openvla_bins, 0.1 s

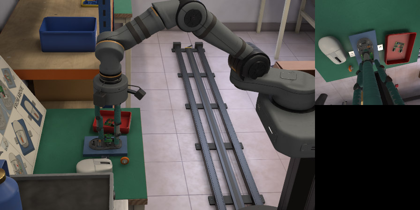R -143 92 1338, -5 84 54, -57 -46 68, 47. Camera 851, 4 -84 -54

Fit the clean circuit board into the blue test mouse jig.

128 131 129 128 128 128 77
